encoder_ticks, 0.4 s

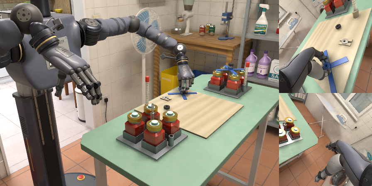R joints 77 59 -48 120 -103 91 -145, 490 -225 287, 1 0 -100, 94 34 0, 96, tips 15 -12 123, 21 106 124, 4 106 125, -13 107 122, -28 104 102. L joints 62 92 -86 85 132 -47 -72, 426 532 27, 0 0 -100, -74 67 0, 20, tips 16 -30 124, 24 -64 126, 6 -65 125, -10 -40 64, -21 -39 58. Torso joints 688. Base. Camera 990 -634 557, -54 74 -39, 81 59 -1
2930,2715,1506,3413,874,3084,400,96,15,-12,123,21,106,124,4,106,125,-13,107,122,-28,104,102,2751,3093,1074,3013,3552,1508,1230,20,16,-30,124,24,-64,126,6,-65,125,-10,-40,64,-21,-39,58,688,0,0,2048

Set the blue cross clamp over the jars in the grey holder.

2929,2716,1506,3414,874,3083,400,96,15,-12,123,21,106,124,4,106,125,-13,107,122,-28,104,102,2755,3099,1083,3019,3543,1499,1242,5,17,-42,120,23,-57,124,6,-58,123,-10,-40,59,-20,-40,54,688,0,0,2048
